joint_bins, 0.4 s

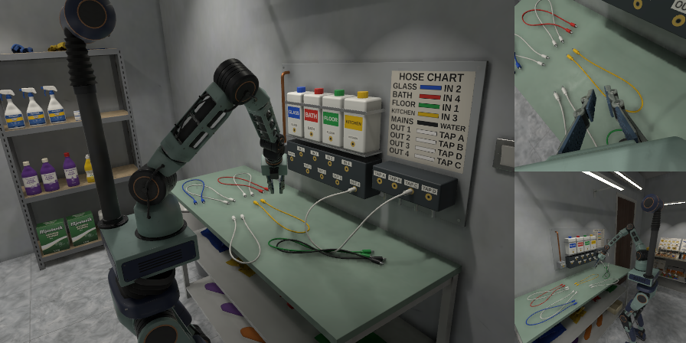R joints 38 41 54 117 -26 15 -28, 548 159 173, 32 44 -84, 80 -60 -1, 23. Torso joints 399. Base. Camera -195 -960 700, 48 82 -32, 85 -52 -6

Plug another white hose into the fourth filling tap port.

91 141 116 134 117 110 125 42 128 128 128 128
